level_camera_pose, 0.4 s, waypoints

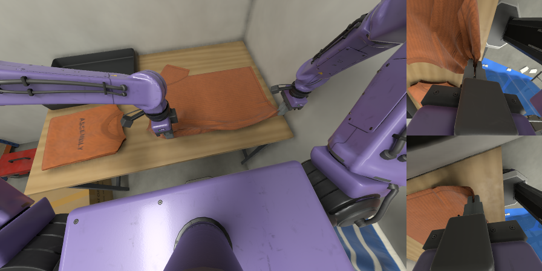R 358 525 353, 1 100 -4, 11 -4 -99, 3. L -124 450 207, 2 100 -7, 22 -8 -97, 8. Base. Head -12 66. Camera 1425, 0 91 41, 100 0 0
R589631338501600496511496401003 L469612302502600493522492403008 B500500500 E500500

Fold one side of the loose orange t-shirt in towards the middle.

R591635332501600494519494402000 L471622289503599487522487403005
